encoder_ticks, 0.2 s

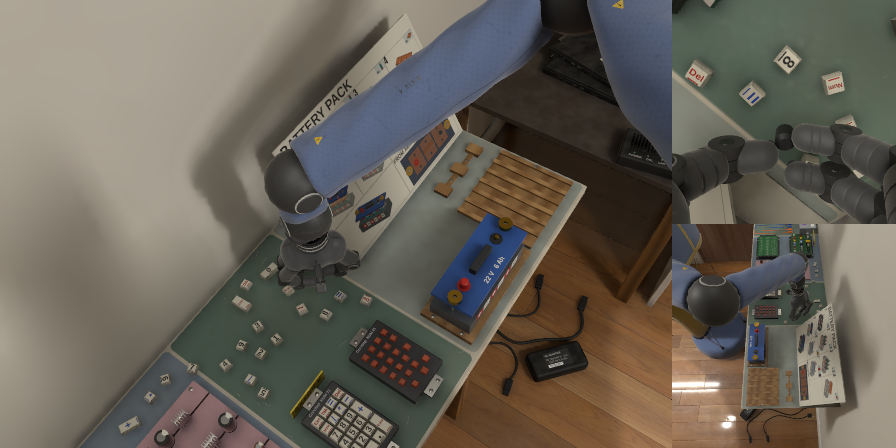R joints 98 21 -121 99 -64 -6 109, 787 -73 52, 15 -7 -99, 52 85 2, 6, tips 0 -16 158, 15 15 160, -15 11 158. Torso joints 767. Base. Camera 263 183 1092, 47 -28 -83, -62 -78 -9
3165,2282,677,3171,1325,1981,3285,6,0,-16,158,15,15,160,-15,11,158,767,0,0,2048

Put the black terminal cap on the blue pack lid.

3188,2303,659,3204,1343,1984,3205,0,0,-12,156,15,11,158,-15,11,158,767,0,0,2048
